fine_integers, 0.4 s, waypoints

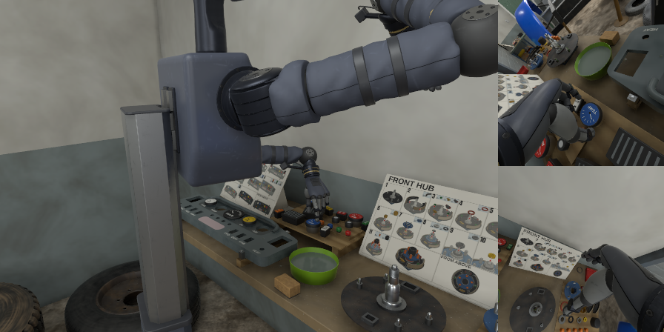R 489 -165 1439, 0 0 -100, 100 0 0, 96, tips 15 -12 123, 21 106 124, 4 106 125, -13 107 122, -28 104 102. L 484 221 965, 0 0 -100, 21 98 0, 44, tips 15 -7 124, 15 -87 126, 6 -43 74, -10 -40 66, -22 -39 60. Base. Camera -215 -794 1492, 39 88 -27, 91 -41 -3
48908,-16517,143904,22220,22207,-4,9600,1495,-1204,12306,2111,10564,12424,395,10632,12533,-1254,10667,12163,-2814,10435,10223,48408,22146,96549,-3382,-31209,-67,4360,1486,-652,12402,1473,-8693,12565,621,-4331,7414,-986,-4016,6643,-2162,-3935,5983,0,0,0

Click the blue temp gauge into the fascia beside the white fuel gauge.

48995,-16540,143849,22228,22211,-7,9600,1492,-1200,12307,2112,10562,12425,393,10631,12533,-1256,10666,12164,-2815,10434,10224,48431,22018,94070,-3380,-31215,-71,4361,1478,-593,12410,1507,-8740,12513,619,-4332,7424,-989,-4017,6649,-2145,-3936,5992,0,2,-1
